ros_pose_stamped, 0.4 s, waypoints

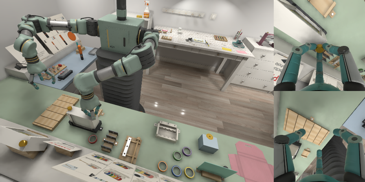R 473 -351 189, 4 -1 -100, -100 1 -4, 85, tips 0 -51 147, 44 25 147, -43 25 146. L 558 36 139, 0 0 -100, -94 34 0, 19, tips 0 19 147, 15 -9 146, -15 -8 146. Base. Camera 911 360 742, -71 -17 -68, -29 95 6
right_pose: {position: {x: 0.4734, y: -0.3506, z: 0.1892}, orientation: {x: -0.704, y: 0.710, z: -0.015, w: 0.011}}
right_gripper: {position: 0.0846}
right_thumb: {thumb_x: 0.0000, thumb_y: -0.0506, thumb_z: 0.1466}
right_index: {index_x: 0.0436, index_y: 0.0254, index_z: 0.1469}
right_middle: {middle_x: -0.0433, middle_y: 0.0248, middle_z: 0.1463}
left_pose: {position: {x: 0.5577, y: 0.0359, z: 0.1386}, orientation: {x: -0.576, y: 0.818, z: 0.000, w: 0.001}}
left_gripper: {position: 0.0194}
left_thumb: {thumb_x: 0.0000, thumb_y: 0.0186, thumb_z: 0.1465}
left_index: {index_x: 0.0148, index_y: -0.0090, index_z: 0.1464}
left_middle: {middle_x: -0.0151, middle_y: -0.0082, middle_z: 0.1462}
base: {forward: 0.0000, left: 0.0000, turn_left: 0.000}

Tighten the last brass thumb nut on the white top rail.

right_pose: {position: {x: 0.4734, y: -0.3508, z: 0.1891}, orientation: {x: -0.704, y: 0.710, z: -0.015, w: 0.011}}
right_thumb: {thumb_x: 0.0000, thumb_y: -0.0508, thumb_z: 0.1465}
right_index: {index_x: 0.0436, index_y: 0.0252, index_z: 0.1470}
right_middle: {middle_x: -0.0430, middle_y: 0.0252, middle_z: 0.1463}
left_pose: {position: {x: 0.5572, y: 0.0357, z: 0.1382}, orientation: {x: -0.609, y: 0.793, z: 0.002, w: 0.001}}
left_gripper: {position: 0.0177}
left_thumb: {thumb_x: 0.0000, thumb_y: 0.0197, thumb_z: 0.1465}
left_index: {index_x: 0.0149, index_y: -0.0094, index_z: 0.1464}
left_middle: {middle_x: -0.0151, middle_y: -0.0088, middle_z: 0.1462}
base: {forward: 0.0000, left: 0.0002, turn_left: 0.000}
